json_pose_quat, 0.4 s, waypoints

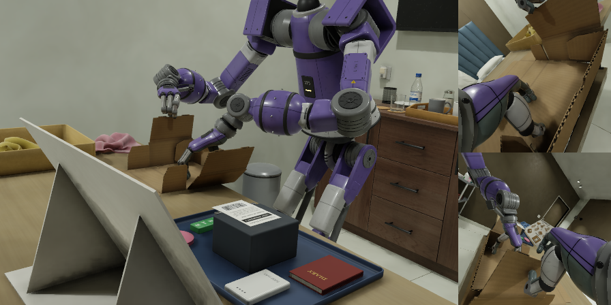R 479 -107 137, 22 46 -86, 37 78 51, 26, tips 16 18 107, 16 75 108, 7 43 74, -10 40 66. L 473 45 17, 0 0 -100, -86 51 0, 56, tips 15 -14 124, 21 -83 125, 4 -86 125, -12 -88 121. Base. Camera 1156 1148 417, -56 -79 -25, -82 57 4
{"right": {"position": [0.479, -0.107, 0.137], "rotation": [0.056, 0.212, 0.941, 0.259], "gripper": 0.026, "thumb": [0.016, 0.018, 0.107], "index": [0.016, 0.075, 0.108], "middle": [0.007, 0.043, 0.074], "ring": [-0.010, 0.040, 0.066]}, "left": {"position": [0.473, 0.045, 0.017], "rotation": [0.001, -0.494, 0.869, -0.002], "gripper": 0.056, "thumb": [0.015, -0.014, 0.124], "index": [0.021, -0.083, 0.125], "middle": [0.004, -0.086, 0.125], "ring": [-0.012, -0.088, 0.121]}, "base": [0.000, 0.000, 0.000]}

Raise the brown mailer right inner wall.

{"right": {"position": [0.486, -0.068, 0.114], "rotation": [0.044, 0.217, 0.957, 0.189], "gripper": 0.025, "thumb": [0.015, 0.019, 0.107]}, "left": {"position": [0.470, 0.048, 0.006], "rotation": [0.000, -0.495, 0.869, 0.003], "gripper": 0.064, "thumb": [0.015, -0.008, 0.125], "index": [0.021, -0.087, 0.125], "ring": [-0.013, -0.088, 0.121]}}
